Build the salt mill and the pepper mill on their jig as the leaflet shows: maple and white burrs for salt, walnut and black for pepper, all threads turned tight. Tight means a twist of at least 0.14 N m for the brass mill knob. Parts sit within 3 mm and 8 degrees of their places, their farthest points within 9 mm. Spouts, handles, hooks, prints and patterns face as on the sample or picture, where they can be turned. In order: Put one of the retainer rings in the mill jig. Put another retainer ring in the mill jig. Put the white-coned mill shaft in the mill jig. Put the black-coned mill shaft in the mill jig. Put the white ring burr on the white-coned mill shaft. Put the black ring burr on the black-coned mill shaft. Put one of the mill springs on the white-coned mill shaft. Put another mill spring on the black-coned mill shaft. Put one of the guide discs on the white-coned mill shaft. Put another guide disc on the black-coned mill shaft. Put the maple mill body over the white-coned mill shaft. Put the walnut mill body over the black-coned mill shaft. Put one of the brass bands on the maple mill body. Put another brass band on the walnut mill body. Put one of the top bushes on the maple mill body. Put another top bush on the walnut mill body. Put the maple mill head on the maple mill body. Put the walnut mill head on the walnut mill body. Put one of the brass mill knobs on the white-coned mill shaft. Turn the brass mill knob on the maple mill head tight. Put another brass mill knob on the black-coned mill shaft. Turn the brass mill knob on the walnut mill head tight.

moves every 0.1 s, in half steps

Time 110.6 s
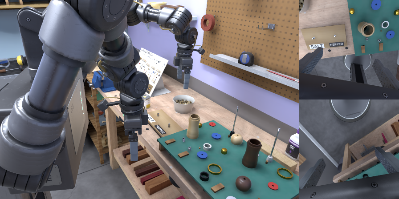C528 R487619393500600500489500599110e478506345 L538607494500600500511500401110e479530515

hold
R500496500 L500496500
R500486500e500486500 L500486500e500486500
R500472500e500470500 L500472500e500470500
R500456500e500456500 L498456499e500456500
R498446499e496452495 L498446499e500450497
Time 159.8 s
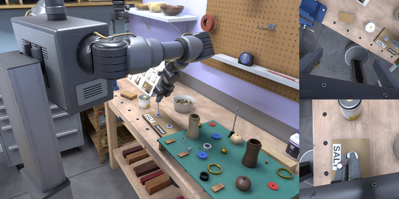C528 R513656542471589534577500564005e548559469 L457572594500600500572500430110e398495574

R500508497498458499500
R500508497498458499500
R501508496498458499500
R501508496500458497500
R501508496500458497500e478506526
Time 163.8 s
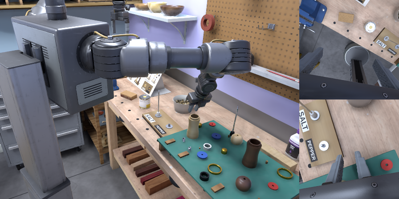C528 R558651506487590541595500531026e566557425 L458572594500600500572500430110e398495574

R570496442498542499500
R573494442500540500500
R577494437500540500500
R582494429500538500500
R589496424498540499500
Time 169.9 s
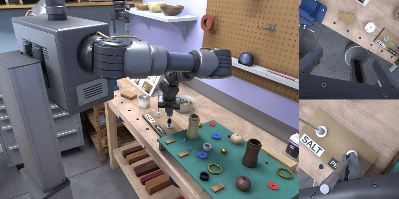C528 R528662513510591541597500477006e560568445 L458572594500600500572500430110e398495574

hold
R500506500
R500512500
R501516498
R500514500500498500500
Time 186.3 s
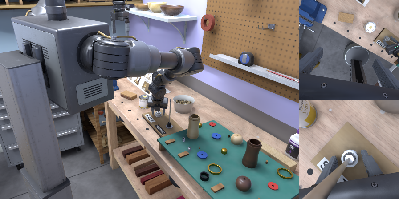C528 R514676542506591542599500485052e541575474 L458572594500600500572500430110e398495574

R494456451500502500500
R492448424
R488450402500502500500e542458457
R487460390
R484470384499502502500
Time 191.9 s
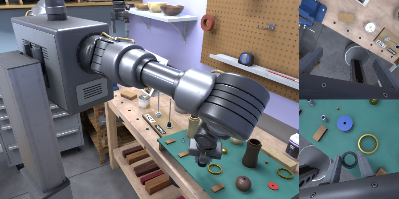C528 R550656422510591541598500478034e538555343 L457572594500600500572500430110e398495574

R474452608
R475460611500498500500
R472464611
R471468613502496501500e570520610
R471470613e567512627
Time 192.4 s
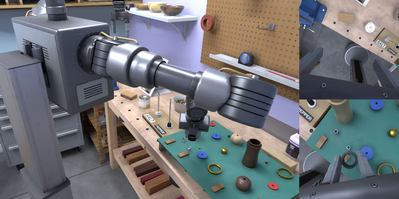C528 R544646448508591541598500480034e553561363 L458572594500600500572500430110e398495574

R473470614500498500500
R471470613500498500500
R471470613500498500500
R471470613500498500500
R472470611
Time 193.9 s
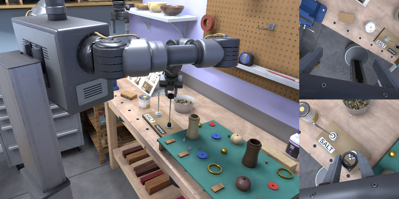C528 R528633514507591542599500485034e563556440 L458572594500600500572500430110e398495574

hold
hold
hold
R498516499
R498536499
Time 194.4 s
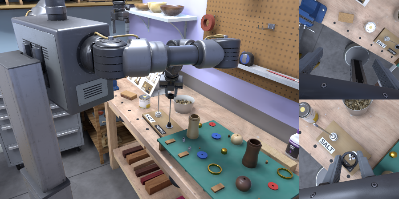C528 R528634514506590542599500485034e563557440 L457572594500600500572500430110e398495574

R500566497
R501586498
R501598498e492568494
R500600500500500500500e491564496
R500600500
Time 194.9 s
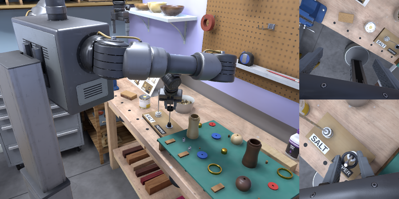C528 R528654514506591542599500485034e561571439 L458572594500600500572500430110e398495574

R498596499
R500584497
R498566499
R500546500
R500536500
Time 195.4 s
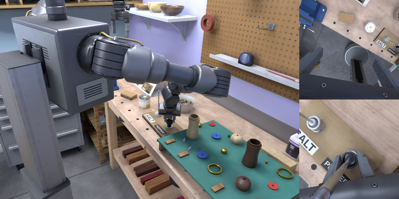C528 R528673514506591542599500485034e558584438 L458572594500600500572500430110e398495574

R500526500
R498520499
R500512497
hold
R500500500
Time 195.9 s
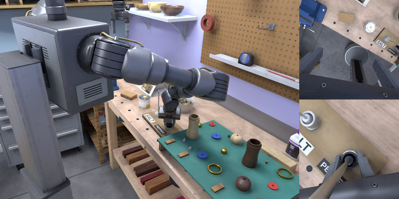C528 R528677514506591542599500485034e557587437 L458572594500600500572500430110e398495574

hold
hold
R500500500500500500519
hold
hold
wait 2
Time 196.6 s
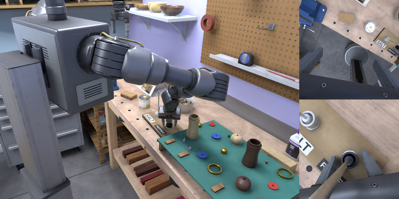C528 R528677514506591542599500485053e557587437 L458572594500600500572500430110e398495574

R500500500
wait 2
R497492488
R494482471500502500500
R489470444500504500500
R481462421500504500500
R476462402500504500500
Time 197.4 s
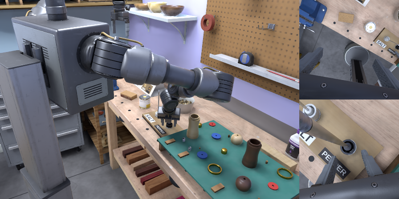C528 R526672505507591542599500483053e560585431 L458572594500600500572500430110e398495574

R479462394500504500500
R502464397500506500500e519470414
R530464400500506500500
R556468412499506502500
R566472425499504502500
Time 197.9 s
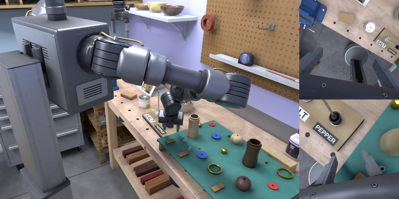C528 R527664482509590542598500479053e564578407 L457572594500600500572500430110e398495574

R566474442500504500500
R555480456
R540486473
R525492483
R510496493
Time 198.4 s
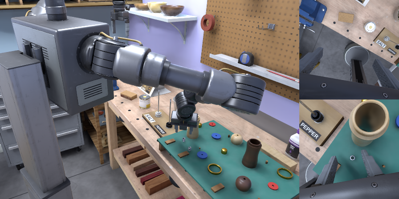C528 R540659470509591541597500477053e563571390 L458572594500600500572500430110e398495574

hold
hold
hold
R500514500500502500477
R500528500
R500542500
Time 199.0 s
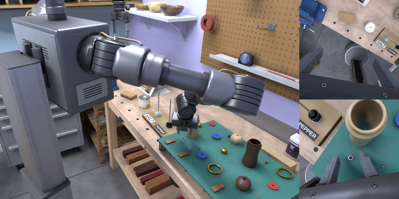C528 R541661470510591541597500477035e562573390 L457572594500600500572500430110e398495574

R500542500
R500536500e497516508
R500526500
R500514500
hold
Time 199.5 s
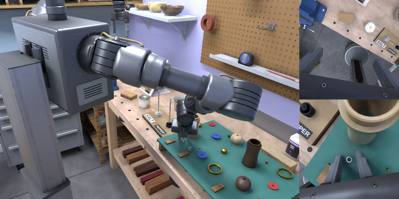C528 R541669470510591541597500477030e562577391 L458572594500600500572500430110e398495574

hold
hold
R500498500498500499479
hold
hold
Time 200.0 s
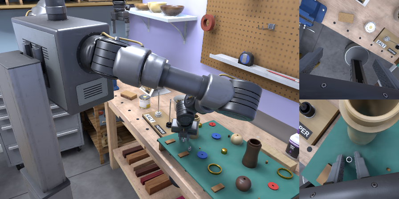C528 R541669470510591541597499477016e562576391 L458572594500600500572500430110e398495574

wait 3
R500500500500500500496
hold
hold
R498486503
R490472510502498501500
R472454531
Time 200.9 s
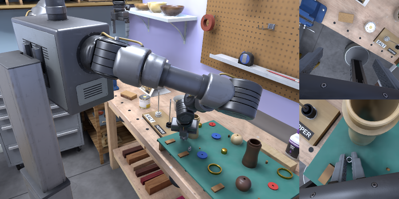C528 R540666471510591541597500477012e562575392 L458572594500600500572500430110e398495574

R451444553500496500500
R436442572
R429446582e516474646
R430452588497498500500
R433452590500496500500
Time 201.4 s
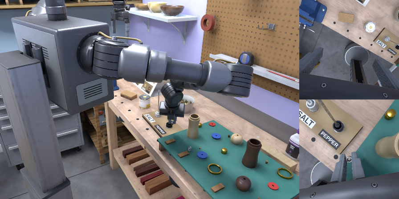C528 R526654487509591541598500479012e565570419 L458572594500600500572500430110e398495574

R442454591500496500500
R448452596
R460452600499498502500
R468452606500498500500e464452605
R482454608500496500500
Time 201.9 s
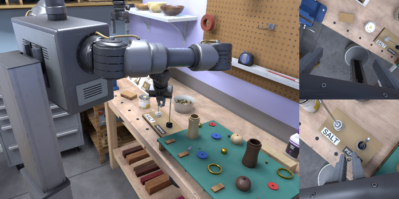C528 R515642511508591541598500482012e559561450 L458572594500600500572500430110e398495574

R490454607
R498456606
R499462602500498500500
R502472588
R501482573500496500500
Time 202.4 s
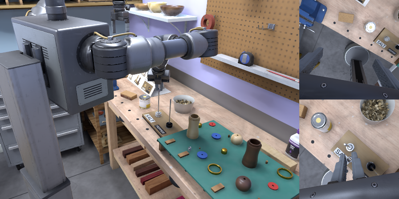C528 R514633535507591541599500484012e550554465 L458572594500600500572500430110e398495574

R501494548
R501502528503498500500
R500506510
hold
hold
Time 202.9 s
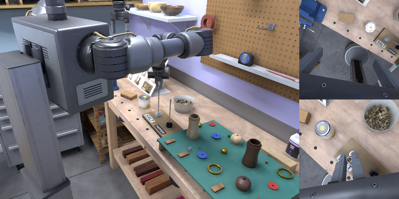C528 R514633543506591542599500485012e548554469 L458572594500600500572500430110e398495574

hold
hold
R500508500
R498516499
R500526497
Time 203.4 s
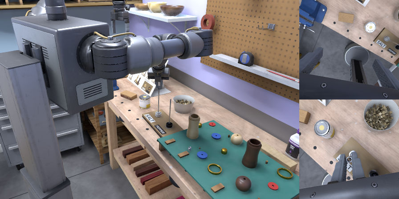C528 R514634542506591542599500485012e548555469 L457572594500600500572500430110e398495574

R498536499
R500556500
R500578500
R501592498e493558500
R501596498
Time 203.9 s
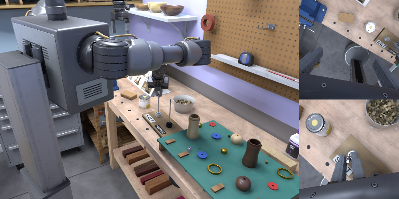C528 R514649542506591541599500485012e547565469 L457572594500600500572500430110e398495574

R501592498
R498586499
R498572499
R498556499
R500536500
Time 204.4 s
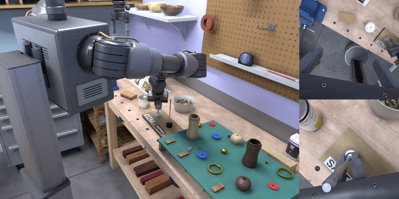C528 R514668542506591542599500485012e544578468 L458572594500600500572500430110e398495574

R500524500
R501512498
R501504498
hold
hold
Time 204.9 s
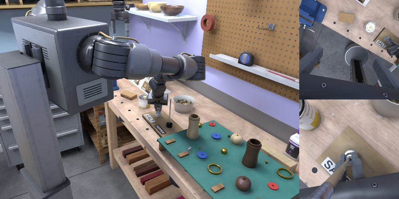C528 R514671542506590542599500485012e544581468 L457572594500600500572500430110e398495574

R500502500497500500518
hold
R500502500500500500500
hold
hold
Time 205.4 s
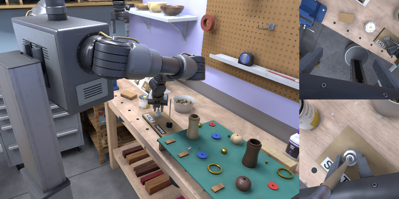C528 R514672542506591542599500485030e543581468 L458572594500600500572500430110e398495574

hold
R498494486
R497490468500502500500
R495482436500506500500
R493478412500508500500
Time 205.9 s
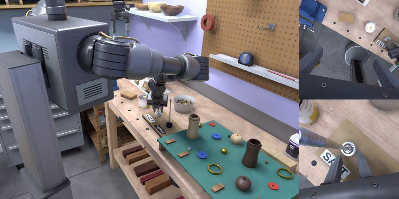C528 R513669534508591542598500483030e546580465 L457572595500600500572500430110e398495574

R496476395500508500500
R498478389500508500500
R501482384499508502500e538486436
R504486384499508502500
R511488384498508499500
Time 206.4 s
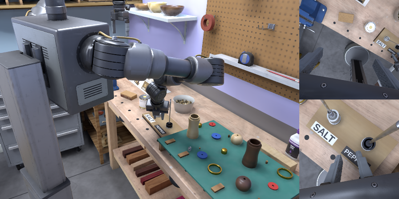C528 R513665507510591541597500476030e556577449 L458572594500600500572500430110e398495574

R517490386498510499500
R531490388500510500500
R542492389499510502500
R553490395500510500500
R558488401500510500500e520482356
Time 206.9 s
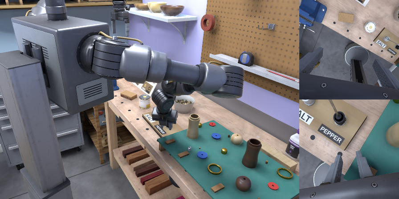C528 R522662481514591540595500468030e564576423 L458572594500600500572500430110e398495574

R564490403500508500500e507478343
R568490408500506500500
R572490414500506500500
R570490420500508500500
R560492433
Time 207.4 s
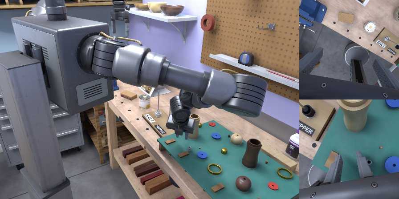C528 R539660460516591539593500462030e562571386 L458572594500600500572500430110e398495574

R551494445500506500500
R536496465
R523498479
R512498491
hold
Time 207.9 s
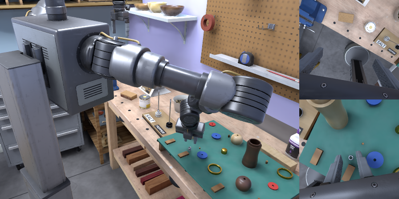C528 R545659453516591539592500461030e558567373 L458572594500600500572500430110e398495574

hold
hold
R500514500
R500528500
R498540499
R497542500
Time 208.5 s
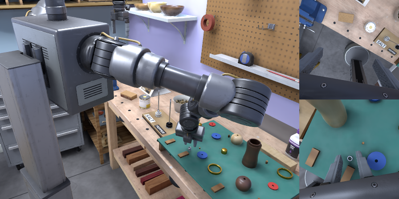C528 R546664453517591539592500461030e558569374 L458572594500600500572500430110e398495574

R498536499
R500526500
R500512500
hold
hold
R500500500500502500478
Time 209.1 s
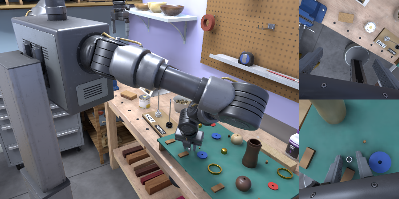C528 R545669453516591539592500461030e558572375 L458572594500600500572500430110e398495574

hold
hold
hold
hold
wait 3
R498484506500496500500e504488508
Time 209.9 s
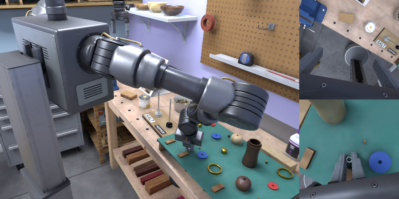C528 R545669453517591539592500460012e558573375 L458572594500600500572500430110e398495574

R494466518500492500500
R485446546500488500500
R477436575500488500500
R471430596500488500500
R471434603498490499500
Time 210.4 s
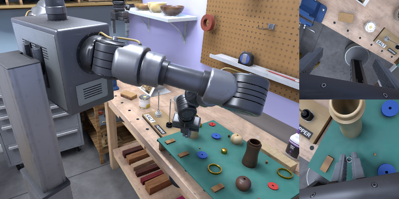C528 R542657465514590540595500468012e563568387 L458572594500600500572500430110e398495574

R469436609498490499500e532462641
R470438607498492499500e523454644
R469438609500492500500e509452639
R467440608499492502500e498454630
R467442608500492500500e490450624
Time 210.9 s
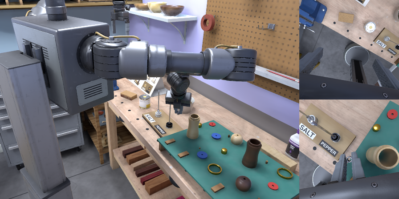C528 R534642491511591541597500475012e567558420 L458572594500600500572500430110e398495574

R468446603500492500500
R471456593500490500500
R477470575500490500500
R485486551500490500500
R492496531503490500500
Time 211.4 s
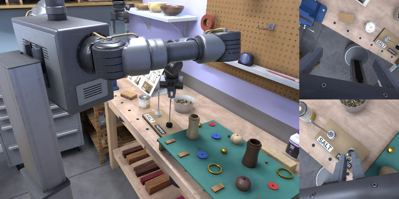C528 R528633512508591541598500482012e563551440 L457572595500600500572500430110e398495574

R496502512
R499502504
R500500500
hold
hold
